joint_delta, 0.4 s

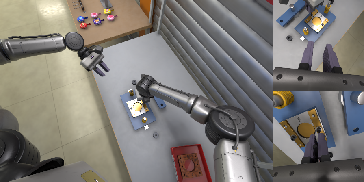R joints 76 -6 -111 76 80 -68 39, 445 132 128, 1 0 -100, 73 -68 1, 6. L joints 67 83 -84 112 126 -58 -79, 400 346 293, 0 -71 -71, -100 0 0, 24. Torso joints 452. Base. Head 33 66. Camera 210 32 798, 34 22 -91, 54 -84 0

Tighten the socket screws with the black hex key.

R495502507500493493587495 B500500500 E500500
